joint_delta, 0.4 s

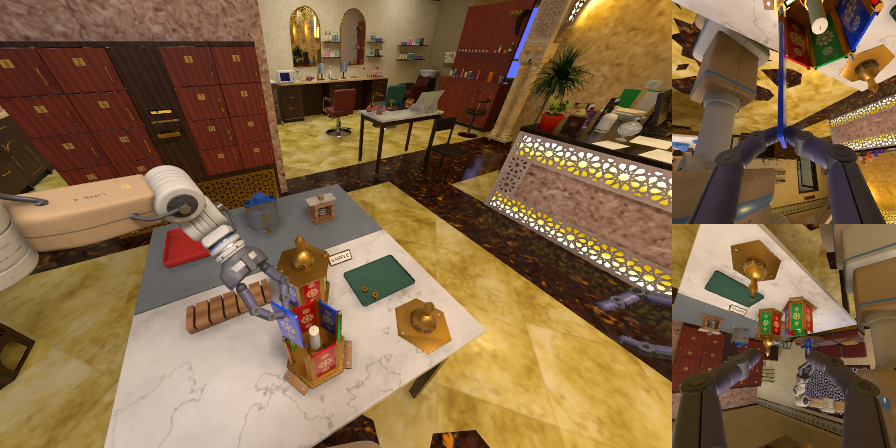R joints 28 114 -80 85 4 75 -39, 221 -544 377, 38 73 -57, -88 47 0, 50, tips 0 -34 146, 0 33 146. L joints 94 17 -104 72 -61 52 -66, 358 53 346, -47 -55 -69, 76 -65 0, 0, tips 0 7 145, 0 -8 146. Torso joints 684. Base. Camera 100 -18 765, 77 -12 -63, -15 -99 0

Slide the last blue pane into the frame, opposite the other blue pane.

Rt500500500i500501499 L496477481482507508480500t500478486i500533478
